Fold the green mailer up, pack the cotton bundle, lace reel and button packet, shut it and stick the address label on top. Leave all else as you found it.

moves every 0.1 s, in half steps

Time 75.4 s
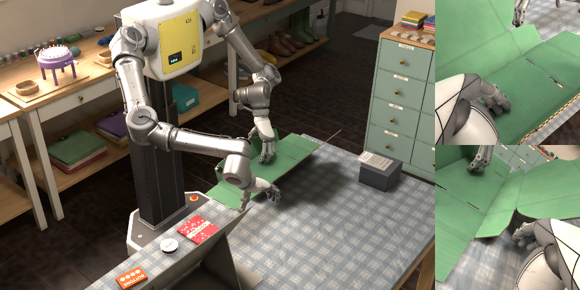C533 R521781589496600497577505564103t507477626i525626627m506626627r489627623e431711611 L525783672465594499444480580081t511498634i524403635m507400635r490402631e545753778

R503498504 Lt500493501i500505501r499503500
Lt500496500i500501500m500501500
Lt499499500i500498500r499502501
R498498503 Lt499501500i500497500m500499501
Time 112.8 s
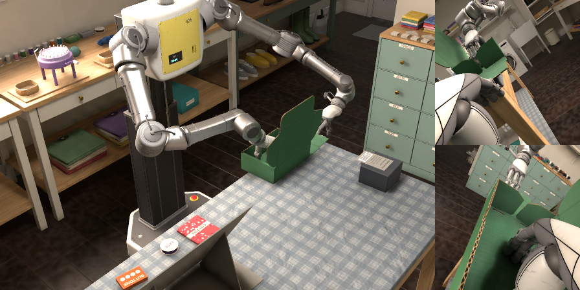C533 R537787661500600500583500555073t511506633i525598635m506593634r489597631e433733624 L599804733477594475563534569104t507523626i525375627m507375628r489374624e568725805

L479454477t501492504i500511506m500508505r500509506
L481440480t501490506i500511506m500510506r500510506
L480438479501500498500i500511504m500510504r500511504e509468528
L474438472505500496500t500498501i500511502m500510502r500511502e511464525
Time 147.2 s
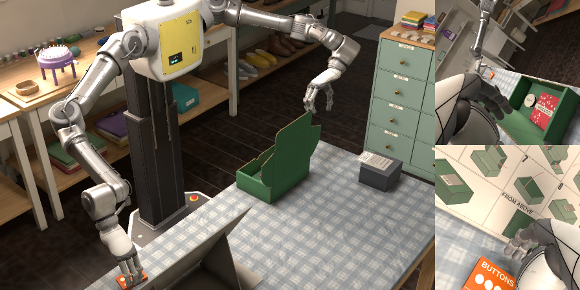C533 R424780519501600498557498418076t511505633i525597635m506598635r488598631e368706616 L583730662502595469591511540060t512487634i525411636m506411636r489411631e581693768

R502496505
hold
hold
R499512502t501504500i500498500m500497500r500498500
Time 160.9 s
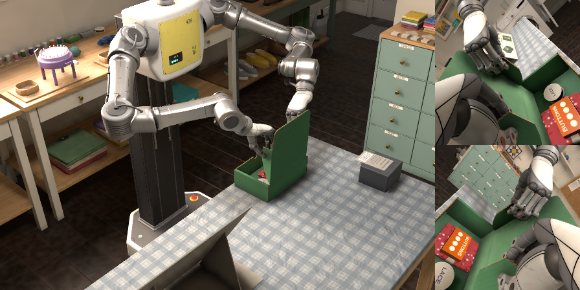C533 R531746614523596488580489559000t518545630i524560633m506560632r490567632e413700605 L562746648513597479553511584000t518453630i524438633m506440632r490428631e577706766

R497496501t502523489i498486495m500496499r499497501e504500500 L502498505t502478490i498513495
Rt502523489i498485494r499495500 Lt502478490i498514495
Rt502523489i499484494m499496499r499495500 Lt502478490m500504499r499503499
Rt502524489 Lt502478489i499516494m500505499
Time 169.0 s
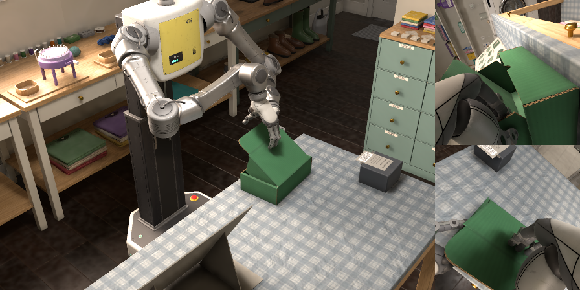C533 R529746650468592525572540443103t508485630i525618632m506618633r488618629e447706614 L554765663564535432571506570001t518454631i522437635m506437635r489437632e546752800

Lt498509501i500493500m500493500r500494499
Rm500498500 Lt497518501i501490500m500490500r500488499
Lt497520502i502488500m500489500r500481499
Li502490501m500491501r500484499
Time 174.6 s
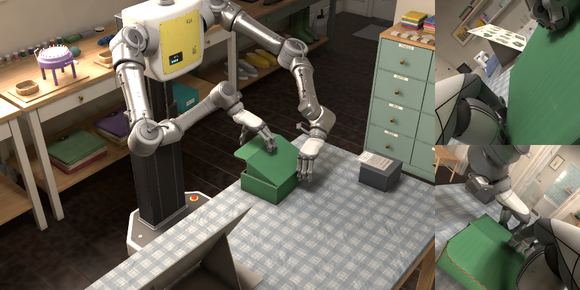C533 R527761653512599492582485445103t508486631i525618632m507617633r488618629e429727619 L567780624492594467546532582000t519449632i526443636m506451632r489445631e566709740

Lt500500499i498505498m501496502
Lt499505501i497502500m501496502
Li499502499
L496496503m500496502
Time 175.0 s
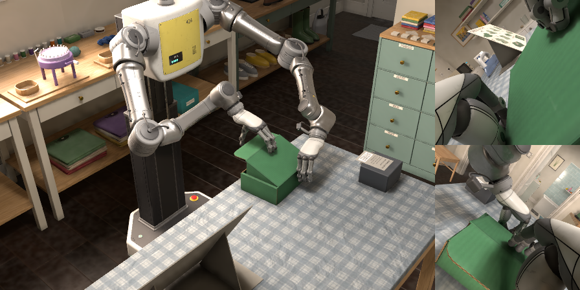C533 R527761653512599492582485445103t508485630i525617632m507617633r488618628e429727619 L567780624492594467546532582000t518452632i526443636m506450633r489445631e566709740

L495496502t500502500
hold
hold
Lm500496502
Lt500502500
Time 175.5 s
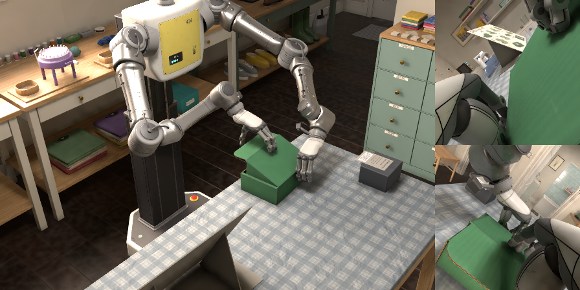C533 R527761653512599492582485445103t508485630i525617632m507617633r488618628e429727619 L566779624492594467547532582000t518453632i526443636m506449633r489445631e566709740

R506494497500502500500
R520492488500504500500i500499500
R525494484498504499500t500501500i500498501r500498501 Li499502500
R519498486496502495500t500507502i500495502m500498501r500494503 Li499502500
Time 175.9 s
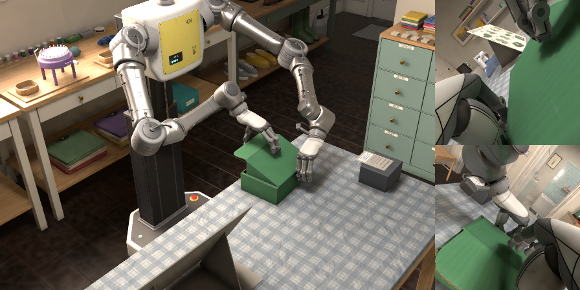C533 R531761650512599491581485443103t508486630i525616633m507617633r488617629e431727619 L566779624492594468547532582000t518455632i526444636m506446635r489445631e566709740

R512500491495500493500t500501501i500499501m500499501r500499501
R504504493493500492500t500499500i500497502m500496503r500497502 Lt500499500
R505502491492500489500t500498499i500497501m500495502r500497501 Li499502499
R509502491492500486500t500504501i500498500m500499500r500495501
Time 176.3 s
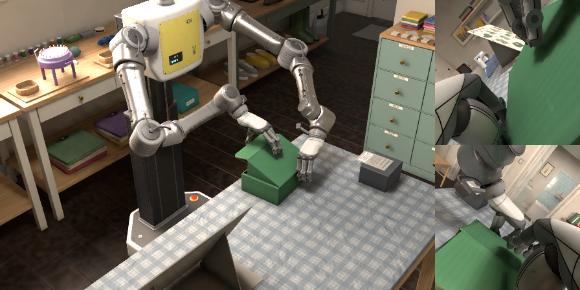C533 R533761648519597486580476444103t508483630i525611635m507613635r488613631e430728620 L566779624492594467547532582000t518456632i525445636m506446635r489445631e566709740

R509500491492500486500t500514503i500495501m500498499r500496500e493504501 Lt502492498i499505498m500502499
R503500495491500488500t500526505i500490502m500496499 Lt504480492i497512495m500506497
R503500495489500487500t501536504i499483504m500491501 Lt506470486i496518491m500509495
R506502494490500485500t500532503i499486503m500493501
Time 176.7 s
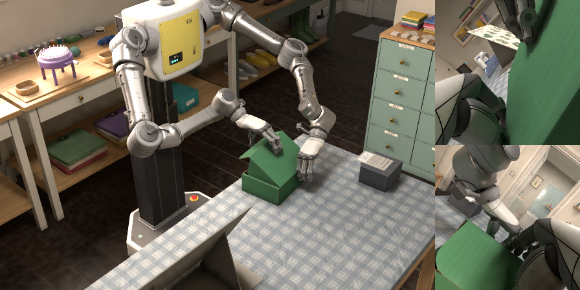C533 R534761646528594480577465446088t511502634i524606636m506607635r489610631e428730620 L567779624492594467547533582000t518451632i524444636m506448634r489445631e566709740

R508504493490500485500t500532501i499479502m500485500r500498500
R506510494491500488500t499528499i499472500m500485500r500495500 Lt503473486i497521490
R506512494492500489500t499525498i499471499r500492500 Lt503473486i498521490
R507512492494500490500t498524498r500491500 Lt503473486
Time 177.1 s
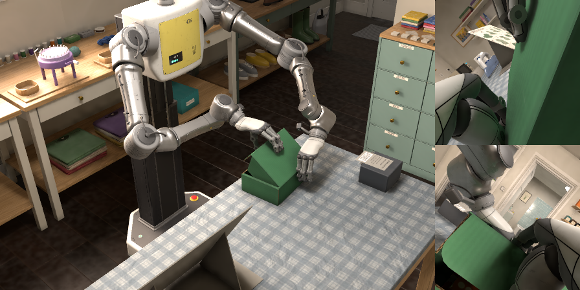C533 R536761644540588473572452450073t512511635i525601636m507601635r489603631e425733622 L566779624492594467547533582000t519450632i525443636m507448634r489445631e566709740

R506512494496502495500t497522498 L496498503t503474487
R505512496498502499500t497520498 Lt503474487
R505512496506500510500t496516499i499484501m499493501e513490493 Lt503474486
R506516494515500522500t495511500i499487501m499495501e523478488 Lt503474486
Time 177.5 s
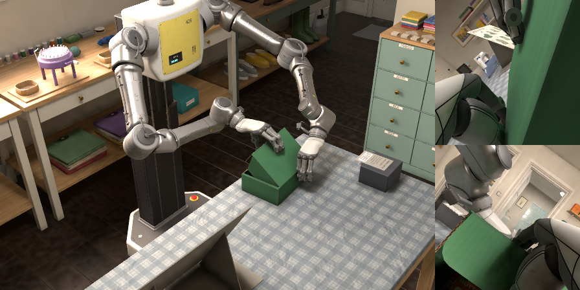C533 R538761644541586471571450451071t512512635i525600636m507599635r489599631e424734622 L566779625492594467547533582000t519450632i524442636m507448634r489445631e566709740

R508520493522502531500t494505500i499491501m500498501e530472487 Lt503474486
R507524495524502534500t494506500r500497500e534472489 Lt503474486
R505524496523502536500t496521498i499478500m500492500e535470487 Lt503474486
R504526497523500536500t496529497i499475500m500489500 Lt503474486
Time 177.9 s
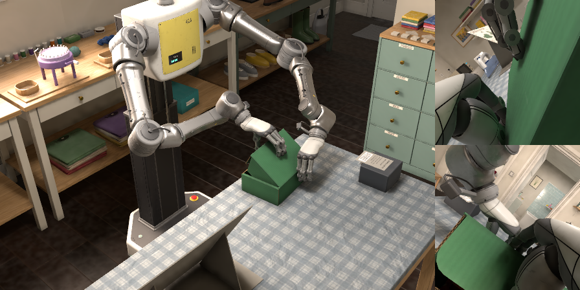C533 R538763643525595483578470445072t512509635i525596636m507598635r489598631e429729620 L566779625492594467547533582000t519450632i524442636m507448634r489445631e566709740

R502528497525500537500t501533498i499479501m500490501r500494501 Lt503474486
R500510500523500533500t500525495i499484498m500489499r500495500 Lt503474486
R494510506521500532500t501519496m500490499 Lt503474486
R492512507521500532500t500511497i500488498m500491499 Lt503474486
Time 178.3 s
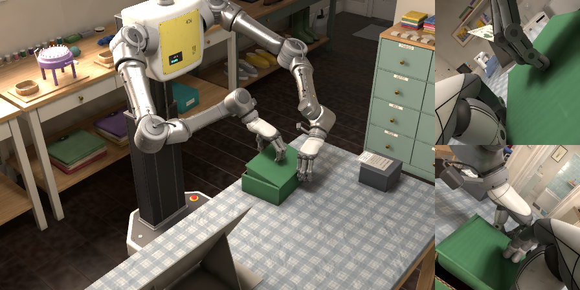C533 R538765643506600496581493442060t513517635i525592635m507594635r489592631e435724618 L566779624492594467547533582000t519450632i524442636m507448634r489445631e566709740

R490516510522498535500t500507499i500490500m500492500r500498500 Lt503474486
R486514513523498536500t500505499i500491500e533470494 Lt503474486
R483502514520500530500t500503499i500494500m500495500 Lt503474486
R476488519513500521500t499493500i500502500m500500501r500496500 Lt503474486
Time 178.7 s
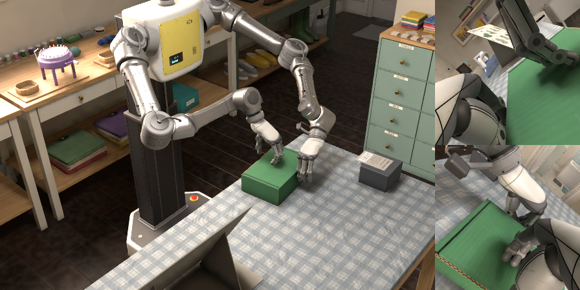C533 R534767646486598510580517443047t514521633i525583635m507585635r489590631e440719617 L566780624492594468547532582000t519450632i524442636m507448634r489445631e567709740

R474488522510500515500t498491500i500507500m500504500r500499500 Lt503474486
R482490515507500508500t498488500i500511500m500508500r500504500 Lt503474486
Rt498489500i500511500m500510500r500509500 Lt503474486
Rt499492500m500508500r500508500 Lt503474486
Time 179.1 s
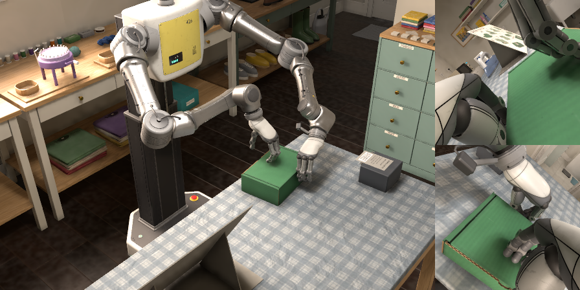C533 R531765649481597514579524444070t512508634i525595635m507595635r489595631e440718617 L566779624492594467547532582000t519450632i524442636m507448634r489445631e567709741

R499498502t499495500i500504500 Lt505478488i497519491m499506497
Lt503486493i498514494m499503498
R496504503 Lt501494497i500509497m499501500
R491512504501500503500 L498498503t500503500i502505499m500498501
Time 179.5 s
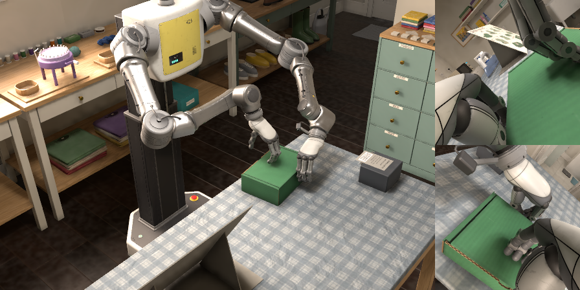C533 R531766649481597514579524444076t511505634i525598635m507597635r489598631e440718617 L566779624492594467547532582000t519450632i525442636m506448634r489445631e567709741

R491514504503500504500 Lt499505500i500503499m500498501
hold
Lt501497499i499504498m500500499
Lt502488496i498509496m500503498
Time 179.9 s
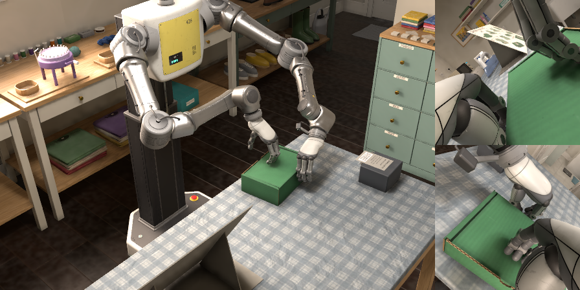C533 R530766649481597514579524444077t511505634i525598635m507597635r489598631e439718617 L566779625492594467546532582000t518454632i525444636m506447634r489445631e566709740

Ri500498500 Li498508497
R496486500501496503500t501505500i500495500m500496500r500496500 L501484498514496496500t502487496i498510497
R495444493502492501500t501506500i500493500m500495500r500495500 L507456492536492488500t503485494i497512495m500504498
R498424476501482494500t501506500i500493500m500495500r500495500 L517432498551480483500t504482492i497515493m500505497
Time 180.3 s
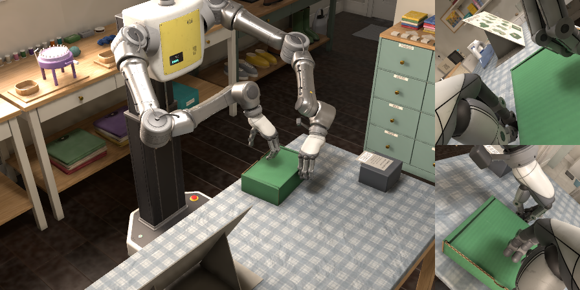C533 R530759648481597514582524448067t512509634i525592635m507593635r489594631e439716615 L568774624497599483544516588000t518451632i526444636m506447634r489445631e567701736

R496448454502466485500t501505500i500494500m500495500r500495500 L525428521553466486500t504479490i496516492m499506497
R496476438503456479500t501505500i500494500m500495500r500495500 L531432543546456491500t503475488i495518491m499507496e500380475
R499486433502452476500t501505500i500494500m500495500r500495500 L536438555540448495500t503473486i493519491m499508496e501396489
R500490431503450474500t501504500i500495500m500495500r500495500 L545450562525442496500t504480489i495516493m500503498r500498500e508410511
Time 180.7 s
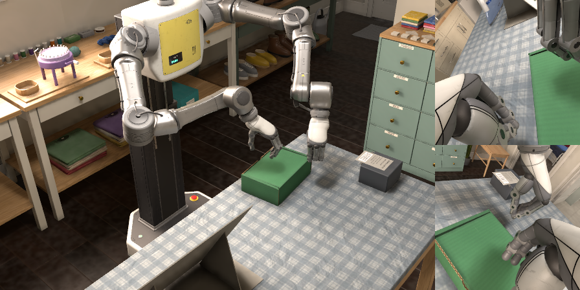C533 R530754634491599511597511478055t513515634i525585635m507587635r489588631e427709609 L576761634503599516512484598000t519447631i525440637m505452631r489445631e568673731

R502490432503450474500t501504500i500495500m500495500r500495500 L555470570505438496500t500499497i500502498m501491501r500490501e522428535
R501488429501452473500t501504500i500495500m500495500r500495500 L561484575489436496500t496522502i501488501m500477504r500486500e537456569
R502488432500454475500i500496500m500495500r500495500 L556494575479438497500t495529503i500487500m501479504r500483500e549508592
R499490433502454476500t501503500i500496500m500495500r500495500 L551502572472442496500i501486500m501487502r500488500e554556613
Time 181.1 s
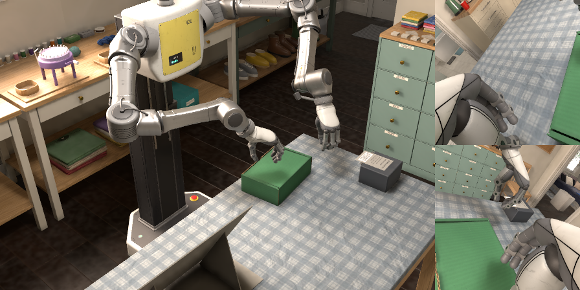C533 R531752619505599511599493514045t513519634i525579635m507581635r489582631e416703606 L588758648501600508467493594021t516468633i526430637m506432635r489429631e576663745

R501490429502452476500t500503500i500496500m500495500r500495500 L548502566466446490500i500491499m501491500r500493500
R500490427502452476500t500503500i500496500m500495500r500495500 L541504558461454480500m500494500
R501488429503452474500t500503500i500496500m500495500r500495500 L527508545453466469500t500501500i499498500
R500488431501450473500t500503500i500496500m500495500r500495500 L517510535448474462500i499500500e499632580
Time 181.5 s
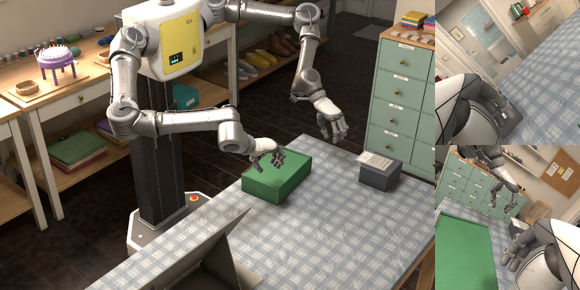C533 R532750604518597518585475546036t514522634i525574635m507575635r489575631e417701605 L596758658519596480443528577035t514476633i526423636m506425635r489424631e583683769

R500490431500450475500t501503500i500496500m500495500r500495500 L515512531446478458500t500499501
R501490445502458480500t500503500i500496500m500495500r500495500 L514514528448480457500
R500494475501478489500t501503500i500496500m500495500r500495500 L517520528450480458500i500501499e465618526
Rt500503500i500496500m500495500r500495500 L520522518455484461500t500499500e464598503
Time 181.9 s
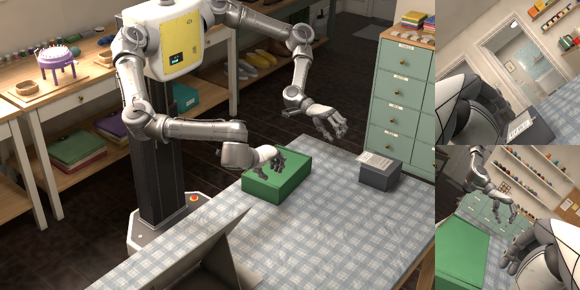C533 R533749594526594524568465564026t515526634i525569635m507568635r489569631e430703608 L601760662550573453449569552034t514475634i525424635m506425635r489424631e579708780

Rt501503500i500496500m500495500r500495500 L523524508465486469500i500501500e467578486
Rt500503500i500496500m500495500r500495500 L528530495475490479500e470560472
Rt501504500i500496500m500495500r500495500 L536534481485494487500e474542460
Ri500496500m500495500r500495500 L541536472492496493500e479528452
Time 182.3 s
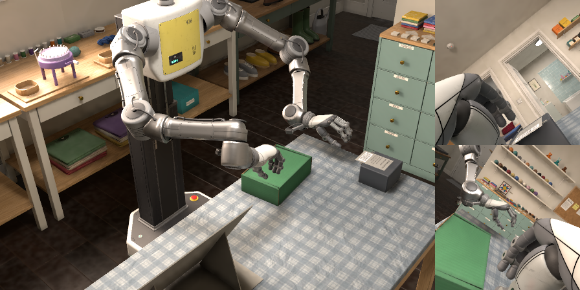C533 R532749594525594524569465564017t515530634i525564635m507562635r489563631e430703608 L608766659563556446457583537033t514474634i525425636m506425635r489424631e573720776

Rt501504500i500496500m500495500r500495500 L543538469e480522445
R498498503t501504501i500496500m500495500r500495500 L534530473
Rt501504501i500496500m500495500r500495500 L516514488
Rt501504500i500496500 L503500499
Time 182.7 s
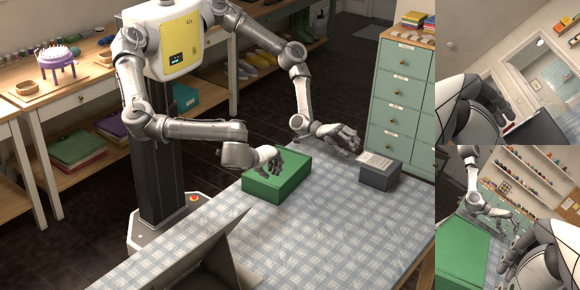C533 R533749594525594524569465564007t516534635i525559635m507556635r489556631e429703607 L614772654563556446457583536033t514474634i525425636m506425635r489424631e570723768

Rt501506500i500495500
Rt501506500i500496500
Rt501505500
Rt501505500
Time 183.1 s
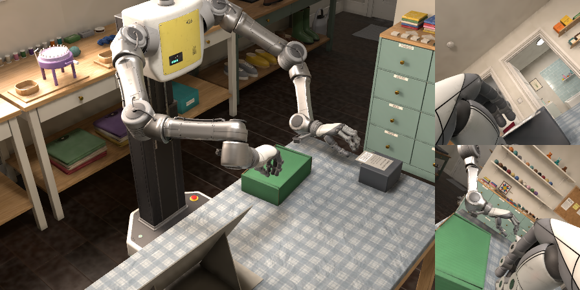C533 R532749594525594524569466564000t517540634i525555635m507555635r489555631e430703608 L614771654563556446457583536033t514474634i525425636m506425635r489424631e570723768

Rt501505500 L500500500
Rt501505500
Rt501507497i499495498m500498499
Rt502519492i497489495m499494497
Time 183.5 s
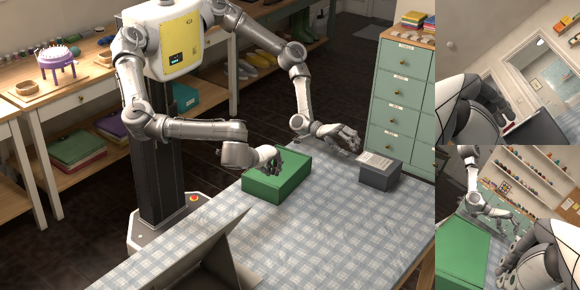C533 R532749594525594524569465564000t518545634i525555635m507554635r489555631e430703607 L614772654563556446457583536033t514474634i525425636m506425635r489424631e570724768

Rt501514495i498491497m500496498
Rt500504499i499497499m500499500 L501498503t500499500i500502500m500501500r500501500
Rt500501499i500498499 L510498494t501495500i500506500m500504500r500505500
Rt500501499 L520498484
L524500477t501495500i500504500m500504500r500505500
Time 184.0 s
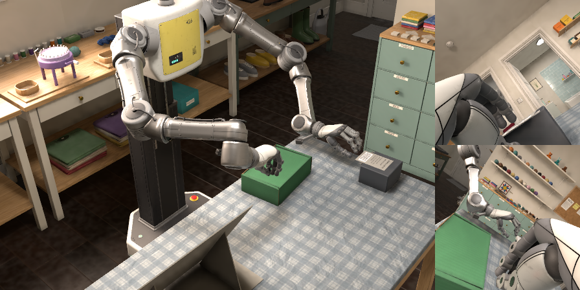C533 R532749595525594524569466564000t518545634i525555635m506554635r489555631e429703607 L615772653563556446457583536028t515472634i525428636m506427635r489427631e569724766

L524500477t500499499i500502499m501500500
L528500479t500494499i499504499m500501500
L525498480t500499500i500501500m500502500
L516498488t500498500i500501500m500501500
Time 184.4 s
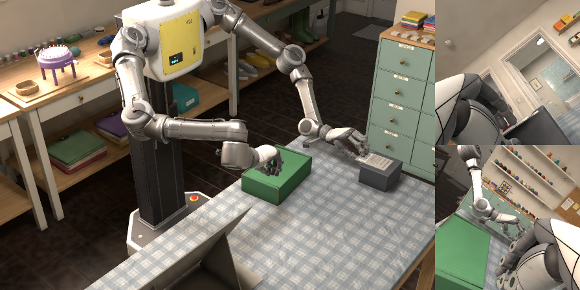C533 R533749594525594524569466564000t518544634i525555635m506553635r489555631e429703607 L622772648563556446457583536020t516467633i525433635m507429635r489431631e567724759

Lt500502501i500498501
Lm500501500
Lt500501500i500501500r500501500
Rt500503499i499497499 Lt501496500i500505499m500504500r500505500
Lt501495500i500506499m500504500
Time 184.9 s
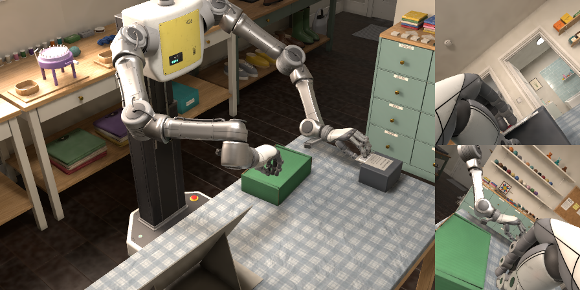C533 R532749594525594524569466564000t518544634i525555635m506553635r489555631e429703607 L623772646563556446457583536018t516467634i525433635m507432635r489432631e567724758

Li500505500m500504500r500505500
Lt501496500i500499500m500505500r500505500
Lt501496500r500505500
Lt501496500m499500500r500505500
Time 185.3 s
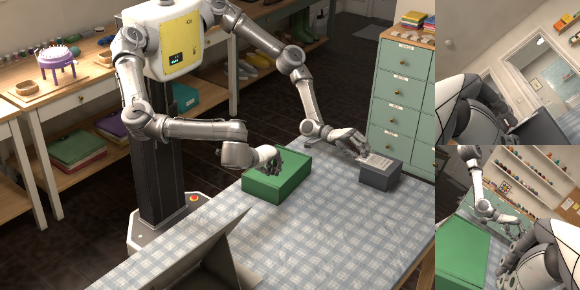C533 R532749594525594524569465564000t518544634i525555635m506553635r489555631e429703607 L623772646563556446457583536010t517461634i525435635m507436636r489439631e567724758

L499498502t501496500m500500499r500505500
Lt501496500r500500499
Lt501496500i500499500r500500499
Lt501496500
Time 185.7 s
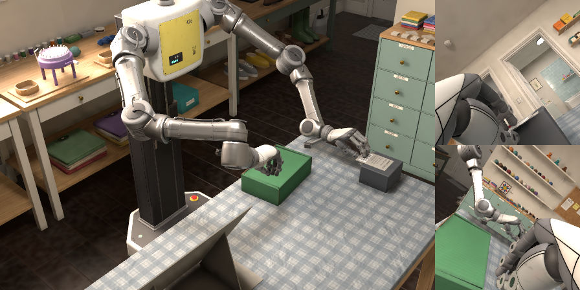C533 R532749594525594524569465564000t518544634i525555635m506553635r489555631e430703607 L623772646563556446457583536006t517457634i525434635m507436635r489439631e567724758

Lt500499499i500501500
Lt500494497i500504499m500502499
Lt501489496i499507498m500504499r500502499
Lt501489496i499506498r500503499
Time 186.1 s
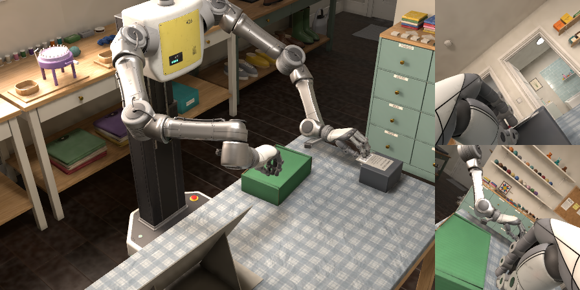C533 R532749594525594524569465564000t518544634i525555635m506553635r489555631e429703607 L623772646563556446457583536003t518455633i525436635m507435635r489439631e567724758

Lt500491496m499505498
Lt500493497i499506498
Lt500493498m499505498r500504498
Lt500493497
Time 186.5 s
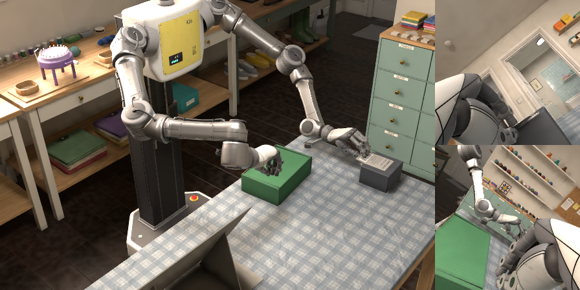C533 R532749594525594524569465564000t518544634i525555635m506553635r489555631e430703608 L623772646563556446458583536000t518453633i524437634m506436635r489439631e567724758

R495500509 L497500505t499492497i500504498r500503499
R465516533507500492500 L490498510t499492497i500504499
R429536565514502483500 L480494519t499493497e507496513
R407544583519502479500 L469488526t499493498
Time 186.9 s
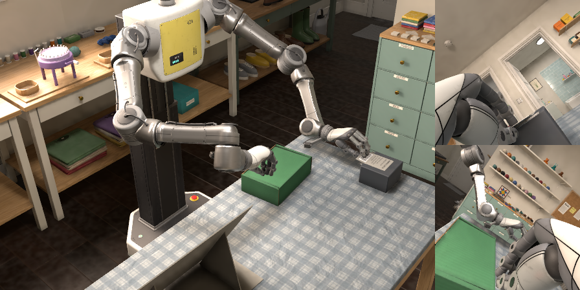C533 R526753601530591528567459562000t518544634i525555635m506553635r489555631e418709608 L623772647563556446457583536000t518452633i525436635m506436635r488438632e568723760

R402544589520502477500e382564526 L462484531t499494498i499506498m500506498r500505498
R405546591521502475500e391562535 L459478537t499494498
R413550589522502478500 L462474536t499493497i499506498m500503499r500503499
R436556581521502480500 L462472536t498493497r500499501
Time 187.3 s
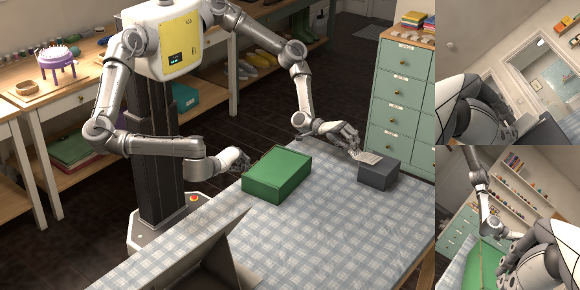C533 R509761618544582538561442555000t518544634i525555635m506553635r489555631e392722615 L615768653563556446457583536000t518452633i525438634m506439634r488443630e571722769

R462562575521500480500 L459468537t498493497e512488539
R492570571518500480500 L455466539t498493498r500499500e512486536
R517572567516500484500 L452466537t498493498r500501500e509490533
R530566561514500487500 L443468520t498493498e503500515
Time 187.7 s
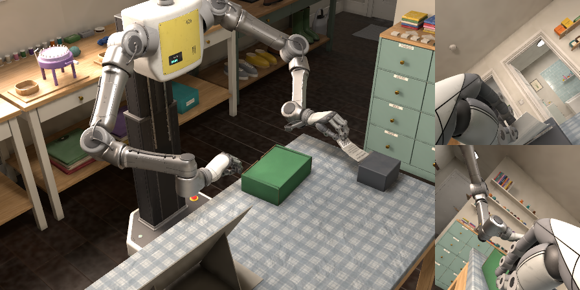C533 R505776635556567549550426544000t518544634i525555635m506553635r489555631e388738627 L604761661563556447457583537000t518452633i524438634m506439634r488442630e574719778

R533554551510500490500 L432472498498498499500t498493497m500503499e493510492
R531536538506500494500 L420476478498496499500t497493497e485520466
R529518526 L410480463500496500500t497493497r500501500e479526452
R529510521 L407480457500496500500t497493498e473530441
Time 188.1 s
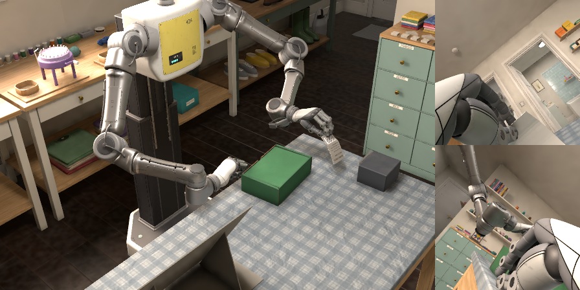C533 R512785644559561552546421540000t518544634i525555635m506553635r489555631e396747633 L588756658564556447456583535000t518452633i524438634m506439634r488443631e571723773

R529508518 L407480457t497493498e469530437
R520504514498500499500 L408480460500496500500t497493497e466528435
L410480461500496500500t497493497i499506499e461526430
L409480458501496498500t497493497e458524428
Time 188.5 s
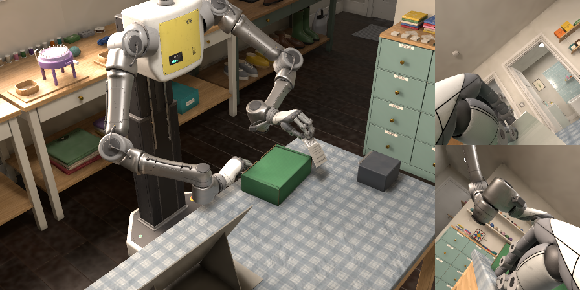C533 R516786646559561552546421541000t518544634i525555635m506553635r489555631e399748634 L569752649565556449455583534000t518452633i524439634m506439634r488443631e564729760

L407480457499496497500t496493497e452524427
L408482460498496499500t496492497m500503499e449520428
L410480461500496500500t496492497r500501500e446516428
L411480459500496500500t496491497e441514430
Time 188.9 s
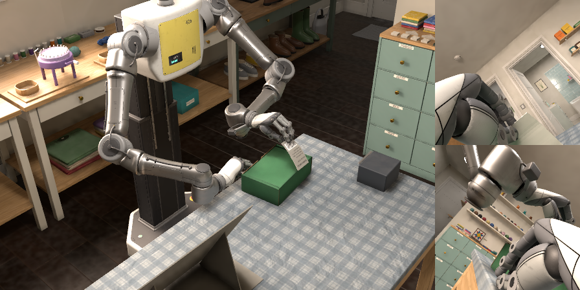C533 R516786646559562552546421541000t518544634i525555635m506553635r489555631e399748634 L549748639567556452455583533000t518452633i524439635m506440634r488444631e553733744

L414482461t496491497e439510433
L444488478500498500500t496491497e460504457
L478494494t496491497m500504499
Lt496491497
